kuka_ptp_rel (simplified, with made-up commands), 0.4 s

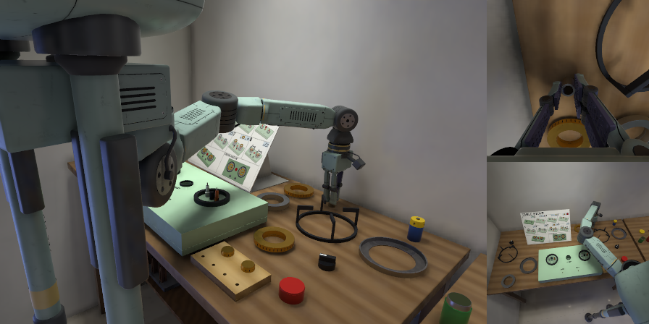R joints -25 98 98 71 79 85 57, 844 -113 35, 0 0 -100, -98 20 0, 20. Torso joints 618. Base. Camera -72 -451 445, 76 57 -31, 61 -79 3

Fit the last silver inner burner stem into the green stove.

PTP_REL {A1 -0.25, A2 0.92, A3 -0.63, A4 0.22, A5 -0.62, A6 0.85, A7 -0.01}
GRIP(0.1)
